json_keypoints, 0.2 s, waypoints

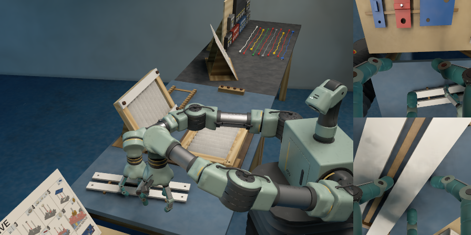R 647 -233 848, 0 -1 -100, 34 94 -1, 66, tips 0 -41 146, 35 20 147, -35 20 146. L 586 42 1031, 0 0 -100, 100 -4 0, 68, tips 0 42 147, 37 -21 146, -36 -21 146. Base. Camera 681 992 1886, -14 -86 -50, -99 16 0
{"right": {"points": [647.4, -231.9, 968.5, 632.4, -273.1, 848.8, 662.0, -192.7, 848.1], "thumb": [0.0, -40.8, 146.5], "index": [35.4, 20.2, 146.6], "middle": [-35.4, 20.3, 146.3]}, "left": {"points": [586.1, 42.3, 1150.8, 630.5, 40.3, 1030.9, 542.3, 43.7, 1030.7], "thumb": [0.0, 42.0, 146.7], "index": [36.8, -21.3, 146.3], "middle": [-36.2, -21.0, 146.1]}, "base": [0.0, 0.0, 0.000]}

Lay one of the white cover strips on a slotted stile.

{"right": {"points": [646.7, -231.9, 959.9, 631.8, -273.1, 840.3, 661.3, -192.6, 839.6], "thumb": [0.0, -40.8, 146.7], "index": [35.6, 20.2, 146.5], "middle": [-35.4, 20.5, 146.3]}, "left": {"points": [586.0, 42.4, 1150.9, 630.4, 40.5, 1031.0, 542.2, 43.9, 1030.8], "thumb": [0.0, 41.5, 146.6], "index": [37.2, -21.2, 146.4], "middle": [-36.0, -21.0, 146.2]}, "base": [0.1, 0.1, 0.000]}
